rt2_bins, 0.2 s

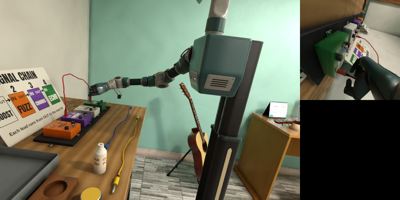R 699 -372 98, 91 -6 -41, 7 100 0, 10, tips 17 29 106, 18 65 108, 6 44 74, -10 41 65, -21 39 58. Base. Camera 290 716 399, -1 -97 -26, -99 -2 12

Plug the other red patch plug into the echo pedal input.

0 128 128 135 128 128 128 234 128 128 128 128 127 128 128 128 128 128 128 128 128 128 128 128 128 128
